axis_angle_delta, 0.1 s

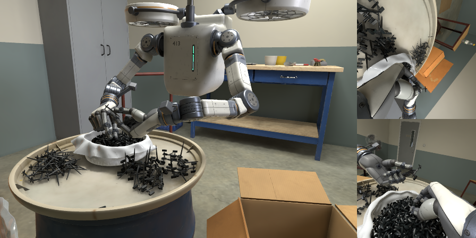R 469 -66 725, 26 53 -81, 92 12 38, 2, tips 17 36 124, 16 61 126, 7 45 63, -11 43 56, -22 42 51. L 503 -10 813, 4 -94 33, -33 30 89, 0, tips 15 -39 125, 17 -55 126, 6 -44 67, -10 -42 59, -22 -41 54. Camera 999 457 972, -85 -45 -26, -47 88 1

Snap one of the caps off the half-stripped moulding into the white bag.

right position: 0.0 0.0 -0.3; rotation: -0.26 0.90 -0.36 0.2; gripper: 0.0; thumb: -0.1 0.8 -0.2; index: 0.1 -1.1 -0.3; middle: 0.0 0.0 0.1; ring: 0.0 0.0 0.0; little: 0.1 0.0 0.1
left position: 0.0 0.0 0.0; thumb: 0.1 -0.5 -0.1; index: 0.1 0.6 -0.2; middle: 0.0 0.0 0.1; ring: 0.0 0.0 0.0; little: 0.0 0.1 0.1
